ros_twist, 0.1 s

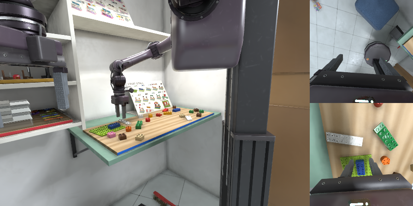R 468 -257 84, 1 0 -100, -88 47 -1, 46. L 348 352 259, 0 0 -100, 0 -100 0, 110. Base. Camera 100 560 308, 19 -97 -17, -98 -19 -4

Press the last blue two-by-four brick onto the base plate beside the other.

right_twist: {linear: {x: -0.159, y: -0.213, z: -0.003}, angular: {x: -0.04, y: 0.06, z: -0.11}}
right_gripper: {position: 0.046}
left_twist: {linear: {x: -0.002, y: -0.006, z: 0.003}, angular: {x: 0.00, y: 0.00, z: 0.00}}
left_gripper: {position: 0.110}
cmd_vel: {linear: {x: 0.000, y: 0.000}, angular: {z: 0.00}}
